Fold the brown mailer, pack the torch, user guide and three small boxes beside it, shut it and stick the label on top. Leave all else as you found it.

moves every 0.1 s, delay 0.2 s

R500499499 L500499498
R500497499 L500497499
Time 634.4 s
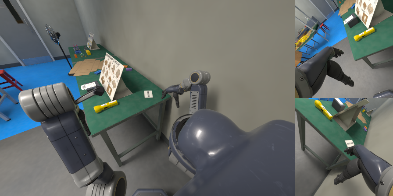C541 R540605366500600500428500569096t515488623i521606624m504606625r487607622l472604602e566618311 L438585307500600500572500431096t515512623i521394624m504394625r487393622l472396602e476601259 E455540

R500491498e500493500 L500492499e500492500
R500484498e499485499 L500485498e500485499
R500478499e500479500 L500478498e500479500
R500474499e501476503 L500474498e500475502
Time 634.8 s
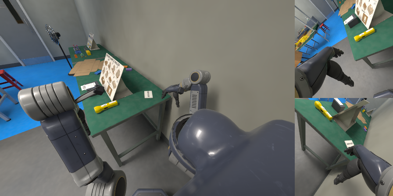C541 R540605366500600500428500569096t515488623i521606624m504606625r487607622l472604602e566618311 L438585307500600500572500431096t515512623i521394624m504394625r487393622l472396602e476601259 E455540

R500474499e501477503 L500474499e500476502
R500476498e501478502 L500477499e500478501
R500479498e500480500 L500479498e500480500
R500480498e500480499 L500480498e500480500
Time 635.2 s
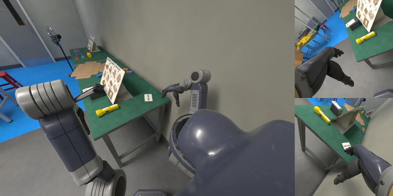C541 R540603366500600500428500569096t515488623i521606624m504606625r487607622l472604602e567617312 L438583307500600500572500431096t515512623i521394624m504394625r487393622l472396602e476600260 E455540

R500479499e500480500 L500480498e500480500
R500479499e500480500 L500480498e500480500
R500480499e499480500 L500480499e500480500
R500480498e499481499 L500480499e500480499
